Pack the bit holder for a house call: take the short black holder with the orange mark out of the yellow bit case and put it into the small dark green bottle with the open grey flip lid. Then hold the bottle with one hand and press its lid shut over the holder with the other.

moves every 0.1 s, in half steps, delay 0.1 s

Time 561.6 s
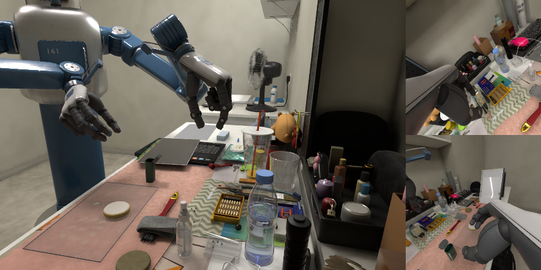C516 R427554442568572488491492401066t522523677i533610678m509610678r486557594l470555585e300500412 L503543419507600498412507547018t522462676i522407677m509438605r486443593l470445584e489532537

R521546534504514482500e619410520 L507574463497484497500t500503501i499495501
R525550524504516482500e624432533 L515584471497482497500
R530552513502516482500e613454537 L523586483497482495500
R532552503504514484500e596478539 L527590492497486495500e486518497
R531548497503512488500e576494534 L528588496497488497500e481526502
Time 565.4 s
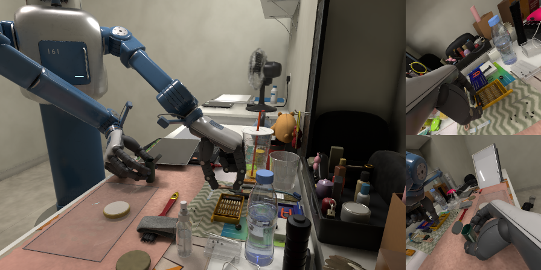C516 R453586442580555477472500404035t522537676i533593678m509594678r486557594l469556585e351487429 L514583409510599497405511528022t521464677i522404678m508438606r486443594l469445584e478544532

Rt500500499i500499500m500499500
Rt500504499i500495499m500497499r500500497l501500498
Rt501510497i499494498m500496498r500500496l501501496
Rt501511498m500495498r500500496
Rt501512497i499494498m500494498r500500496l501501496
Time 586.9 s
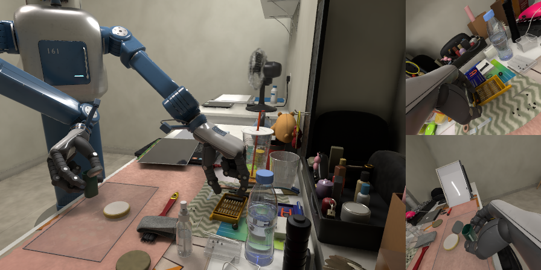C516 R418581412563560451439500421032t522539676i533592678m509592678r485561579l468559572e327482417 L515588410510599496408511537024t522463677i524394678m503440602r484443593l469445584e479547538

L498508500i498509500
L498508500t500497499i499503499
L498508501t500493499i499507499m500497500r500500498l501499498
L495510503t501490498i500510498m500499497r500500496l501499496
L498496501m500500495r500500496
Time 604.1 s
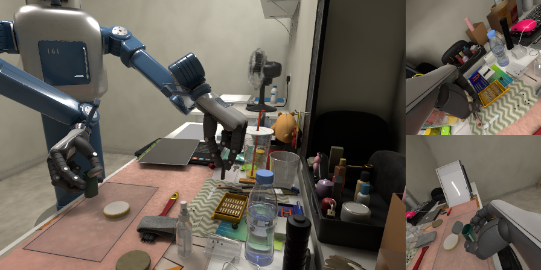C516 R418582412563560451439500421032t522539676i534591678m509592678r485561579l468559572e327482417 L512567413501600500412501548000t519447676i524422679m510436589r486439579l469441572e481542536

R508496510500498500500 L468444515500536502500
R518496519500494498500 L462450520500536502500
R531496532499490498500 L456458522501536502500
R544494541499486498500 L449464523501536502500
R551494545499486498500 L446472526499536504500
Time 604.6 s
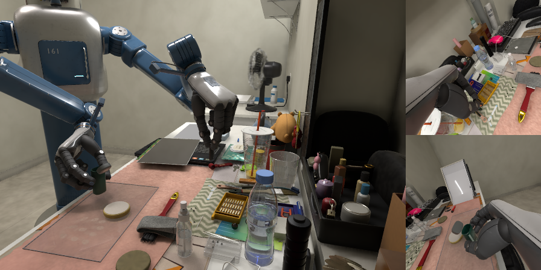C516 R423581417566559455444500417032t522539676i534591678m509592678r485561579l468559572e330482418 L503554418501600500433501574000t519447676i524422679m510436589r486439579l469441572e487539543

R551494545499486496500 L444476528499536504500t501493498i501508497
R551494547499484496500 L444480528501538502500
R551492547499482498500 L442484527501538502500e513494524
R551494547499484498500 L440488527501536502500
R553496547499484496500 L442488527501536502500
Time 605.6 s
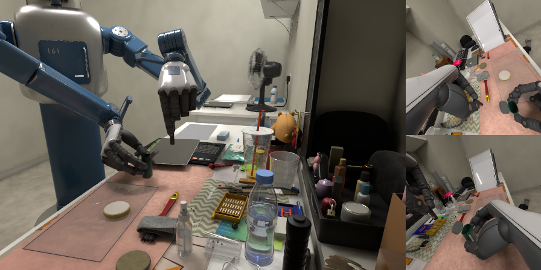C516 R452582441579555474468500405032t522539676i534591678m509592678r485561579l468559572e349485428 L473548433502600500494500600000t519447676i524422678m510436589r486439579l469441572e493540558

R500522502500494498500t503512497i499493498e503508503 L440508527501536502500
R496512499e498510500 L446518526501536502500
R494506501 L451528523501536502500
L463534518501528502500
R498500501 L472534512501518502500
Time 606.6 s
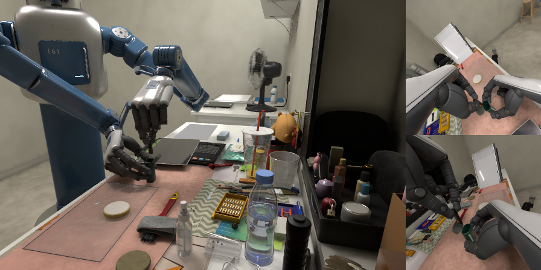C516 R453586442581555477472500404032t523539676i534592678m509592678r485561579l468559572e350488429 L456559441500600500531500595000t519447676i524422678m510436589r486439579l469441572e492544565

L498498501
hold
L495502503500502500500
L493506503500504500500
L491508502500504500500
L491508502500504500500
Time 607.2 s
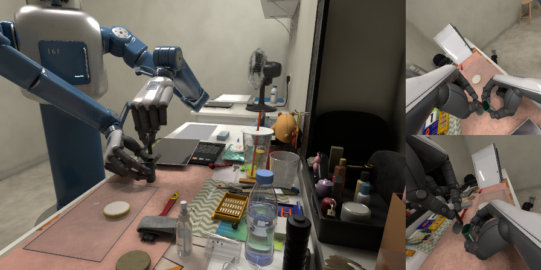C516 R453586442581555477472500404032t523539676i534592678m509592678r485561579l468559572e350488429 L455560442500600500533500594000t519447676i524422678m510436589r486439579l469441572e492545566

L491508504500504498500
Rt500511498 L491510504
L493512503500502500500
L496514501
L498514501
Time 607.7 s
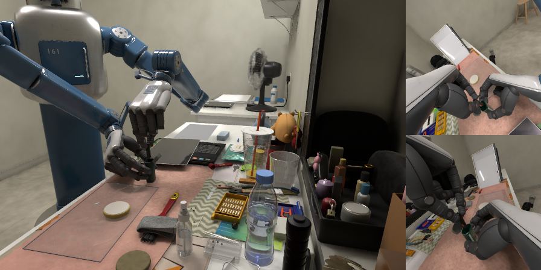C516 R453586442581555477472500404032t522539676i534591678m509592678r485561579l468559572e350488429 L454563442500600500536500593000t519447676i524422678m510436589r486439579l469441572e491546566

L498514501
L498514501
L498514501
L498514501
L498516501
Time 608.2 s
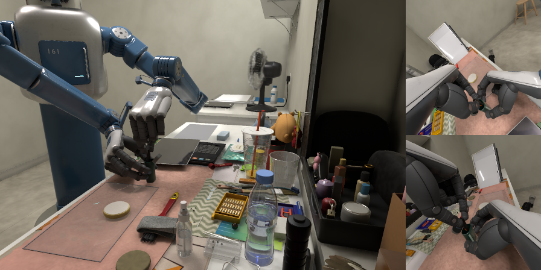C516 R453586442581555477472501404032t522539676i534591678m509592678r485561579l468559572e350488429 L454568442500600500536500593000t519447676i524422678m510436589r486439579l469441572e490547568

L498516501
L498514500
L498506500498500500500
hold
L498498501
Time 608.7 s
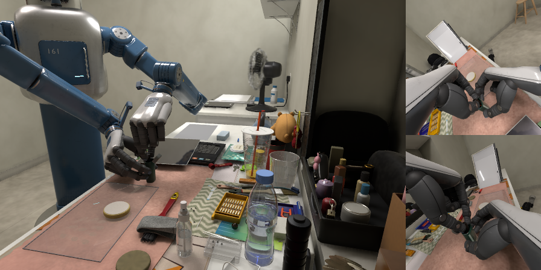C516 R453586442581555477472501404032t522539676i534591678m509592678r485561579l468559572e350488429 L454572442500600500536500593000t519447676i524422678m510436589r486439579l469441572e489549570

hold
R498498500 Lt500495499i500506498
Lt500498500i500502500
Lt501500500i500499500
Lt501500500
Lt500501499i500499499
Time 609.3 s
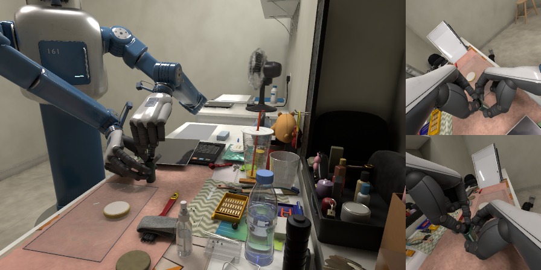C516 R454586442581555477472501404032t522539676i534591678m509592678r485561579l468559572e350488429 L454572442500600500536500593000t518448676i523421679m510436589r486439579l469441572e489549570

Lt500501500
Lt500503500i500497500
Lt501507500i499492500m500502504r500502503l501502503
Lt502507500m500501506r500502505l500502504
Lt502504500m499502511r500503510l501503508
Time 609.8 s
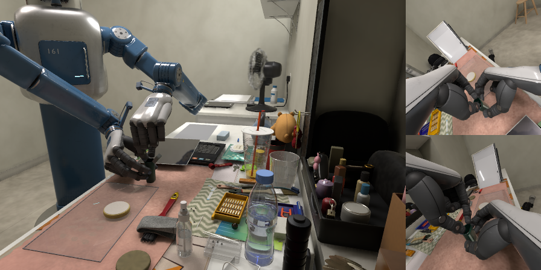C516 R453586442581555477472501404032t522539676i534591678m509592678r485561579l468559572e350488429 L454572442500600500536500593003t519451676i523417678m510436590r486439580l469441572e489549570

Li499498500m499501509l500500506
Lm499499506r500500505l501501503
Lm500500503r500500503l501500502
Lm500500503r500500503l500500502
L496496501t501500500m500500503l500500502
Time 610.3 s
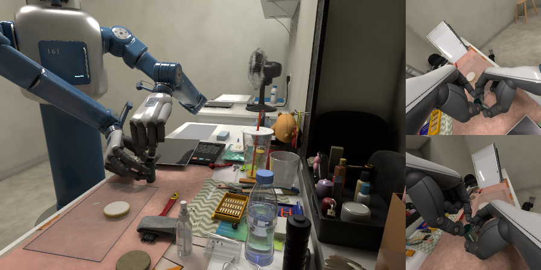C516 R453586442581555477472501404032t522539676i534591678m509592678r485561579l468559572e350488429 L454572442500600500536500593010t521455676i522412678m509437601r486442590l469444580e489549570

Lm500500503r500500503l500500502
L498492501r500501502l501500502
L501480504l501500502
L507466506t500499500i500501500m500500501l501501502
L520464501t500496500i500504500
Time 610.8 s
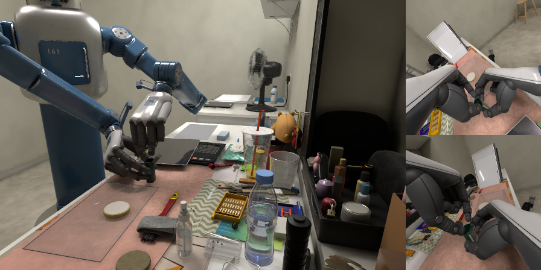C516 R453586442581555477472501404032t522539676i534591678m509592678r485561579l468559572e350488429 L454571443500600500536500593009t521455676i522412678m509438605r486443594l470444583e490548570

L536472494
L548488489t500496500i500505500
L548500489t500497500i501505500
L539516491t500497500i501505500
L526528496t500497500i501505500
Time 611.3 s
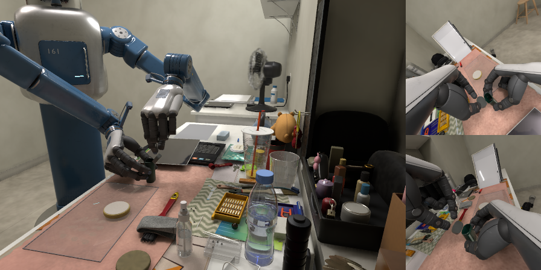C516 R454586442581555477472501404032t522539676i534591678m509592678r485561579l468559572e350488429 L464566441500600500536500593002t522451676i523417678m509438606r486443594l470445585e492544569

L509532498t500497500i500505500
L496526501t500497500i500505500
L485512503t499496500i500505500
L478496505
L474484506t499496500
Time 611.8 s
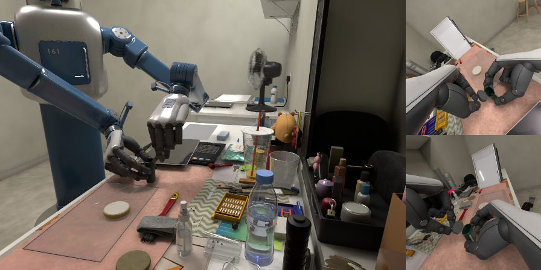C516 R453586442581555477472501404032t522539676i534591678m509592678r485561579l468559572e350488429 L467573440500600500536500593000t522446676i523424679m509438606r486443594l470445585e491546570

L471482508t500496500
L470482507t500496500
L468482507t501497499i501505499m500500499r500500499l500500499
L465484508t501497498i501506498m500500496r500499496l500499497
L465488508t501497499i501505499m500501495r500500496l501500496
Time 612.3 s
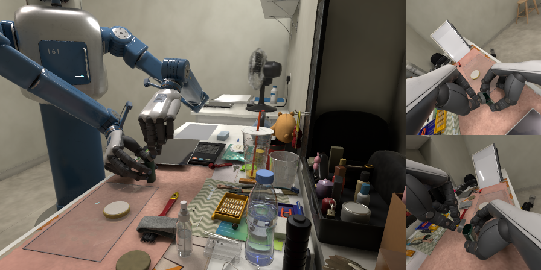C516 R453586442581555477472501404032t522539676i534591678m509592678r485561579l468559572e350488429 L460569442500600499536500593000t521443677i523425679m509438605r486443594l470445585e491546570

L470494507m500500496r500499496l501499497
L476498505t500495499r500500499
L485500503t500495499i500504499m500499498r500499498l500499499
Li500504499m500500498r499499498l500500498
Lm500500498r499499497l500500498
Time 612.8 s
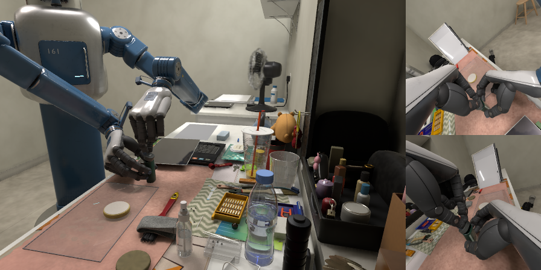C516 R453586442581555477472501404032t522539676i534591678m509592678r485561579l468559572e350488429 L453568443500600500536500593000t521444677i524426679m509438600r486443589l470443581e490547569

Lt500497499i500502499r500500499l500500499
Li501502499m500500501r500500501l501500501
Li501503499
Lt501497499i501504499m500500501r499500500l501500500
L498500501m500500499r500500499l500500499
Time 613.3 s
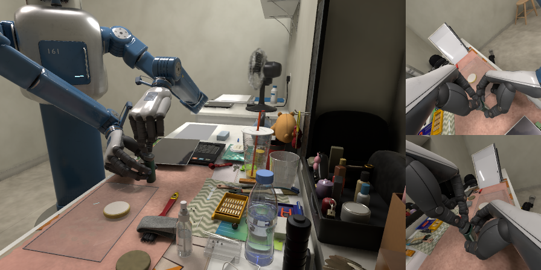C516 R453586442581555477472501404032t522539676i534591678m509592678r485561579l468559572e350488429 L453568443500600500536500593000t521443677i524425679m509438599r486442588l470443580e490547569

L498506501m500500498r500499498
L498508501l500500499
L498508501
L498508501m500500499r500500499
L498510501
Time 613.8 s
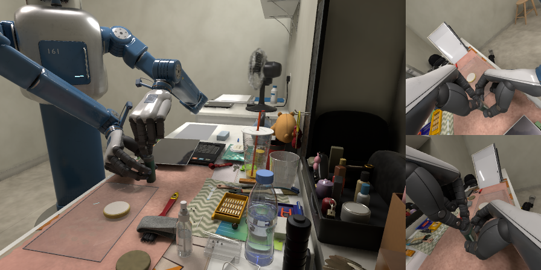C516 R454586442581555477472501404032t522539676i534591678m509592678r485561579l468559572e350488429 L453570443500600500536500593000t521444677i524426679m509438598r486441587l469443579e490548570

Rt502512497m499495498 L498512501t500494498i501506498
L498516501t500492497i501508497m500499497r500499497l501499497
L498498500m500500496r500499496
Lm500500496l501499497
Lt501492498m500500496r499499496l500499497
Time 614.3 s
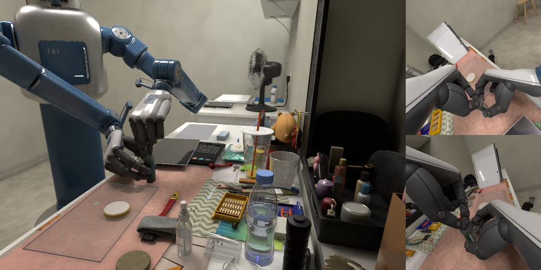C516 R453586442581554477472500404031t522539676i534591678m509592678r485561579l468559572e350488429 L453570443500600500536500593000t521443676i524427678m509438594r486441583l470442576e490548570

Lm500499497
L497498503m500499497r499499497l500499498
Lm500499498r500498498
Rt501506499i499496499m500497499
Rt500501500i500499500m500499500
Rt500499500i500501500m500501500
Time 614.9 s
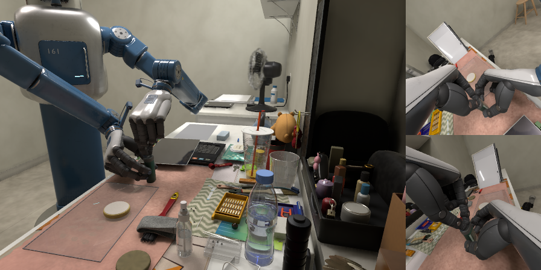C516 R453586442581555477472500404033t522538676i534592678m509592678r485561579l468559572e350488429 L453570443500600500536500593000t521443676i524426678m509436589r486439579l469441572e490548570

hold
Rt500499500i500501500m500501500
Ri500501500m500501500
Rt500496500i500505500m500505500
Rt500492500i500510500m500510500r500498506l501498505
Rt500489500i500512500m500512500r500498505l500498504
Rt500488500i500512500m500512500r500497510l501497508
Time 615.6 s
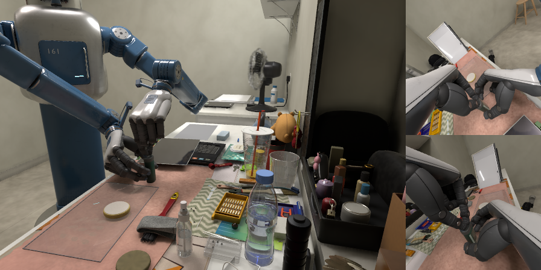C516 R453586442581555477472500404047t522531676i534600678m509600678r485560582l469558575e350488429 L453570443500600500536500593000t521443676i524426678m509436589r486439579l469441572e490548570

Ri500508500m500508500r500499506l501500505
Rt500496500i500505500r500500505l501500504
Rr500500503l501500502
Rr500500503l500500502
Rl500500502
Rr500499502l500500502
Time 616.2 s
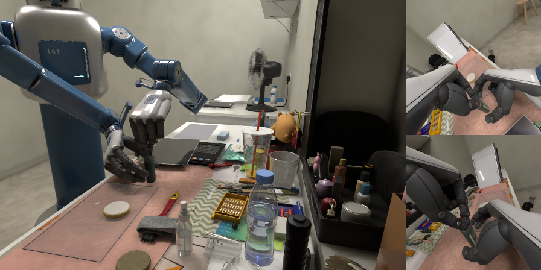C516 R453586442581555477472501404067t522522676i534610678m509610678r486558592l469557583e350488429 L453570443500600500536500593000t521443676i524426678m509436589r486439579l469441572e490548570

Rr500499502
Rl501499501
Rl501499501
R491496502 L498494500
R480490506 L498482500
R467484511 L498466500
R452476513 L498448500
R442472517 L500438502
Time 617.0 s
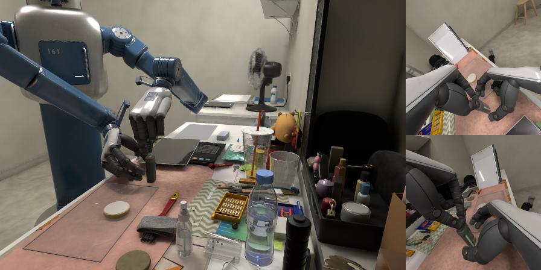C516 R450585443580555477472500404067t522522676i534610678m509610678r486557594l470556585e349487428 L453567443500600500536500593000t521443676i524426678m509436589r486439579l469441572e491547569

R442464519e477474484 L507436506
R444458520e480470487 L516438512
R448452519 L523440514
R453452516 L527448515t501496499i501504499m500500501r500500501
R460456513 L528454513t501497499m500501504r500501503l501501502
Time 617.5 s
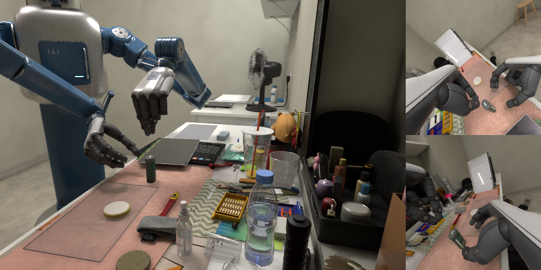C516 R435575448580555477472501404067t522522676i534610678m509610678r486557594l470556585e342479424 L457551445500600499536501593000t521443676i524426678m509436589r486439579l469441572e495541566

R469466511 L522466513m500501505r500502504l501501504
R476474507 L514474510t500497499i500504499m500501505r500502504l501501504
R485482505 L509484506r500501503l501501503
R493490503 L503492503t500497499m500500502
Lr500500501
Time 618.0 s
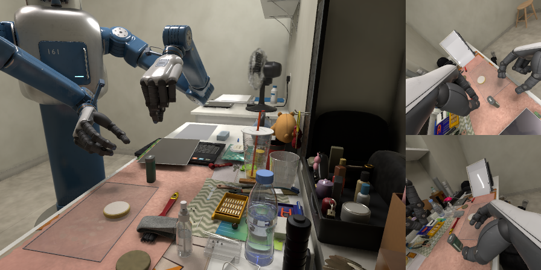C516 R427567450580555477472501404067t522522676i534610678m509610678r486557594l470556585e338474421 L463543448500600500536500593000t521443676i523426679m509438595r486441584l470442577e498536568

Li501503499m500500501
Lm500500501r500500501
hold
hold
hold
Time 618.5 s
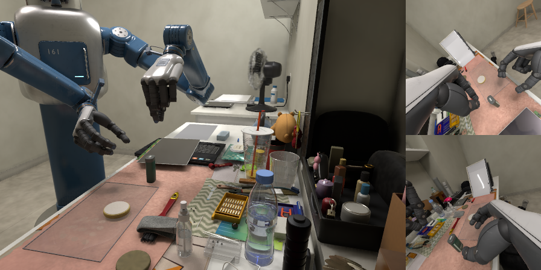C516 R428566450581555477472501404067t522522676i534610678m509610678r486557594l470556585e338473421 L463543448500600500536500593000t521444676i524426679m509437596r486441586l470443578e498536567

hold
hold
hold
Lt500497499
hold
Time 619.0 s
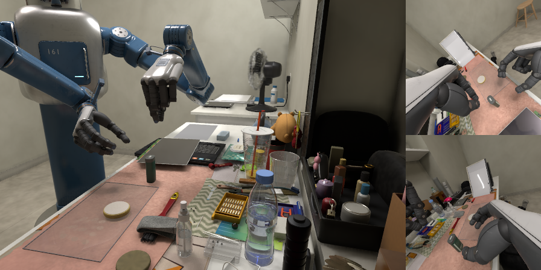C516 R428566451581555477472501404067t522522676i534610678m509610678r486557594l470556585e338474421 L463543448500600500536500593000t521443676i524426679m509437597r486441586l470443578e498536567

hold
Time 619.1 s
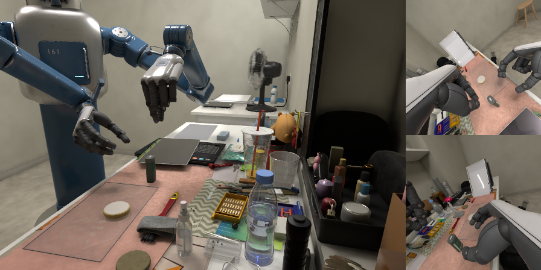C516 R428566451581555477472501404067t522522676i534610678m509610678r486557594l470556585e338474421 L463543448500600500536500593000t521443676i524426679m509437597r486441586l470443578e498536567

hold
Lt501498499
hold
hold
Lt500497499
hold
hold
hold
hold
Li500502499
done
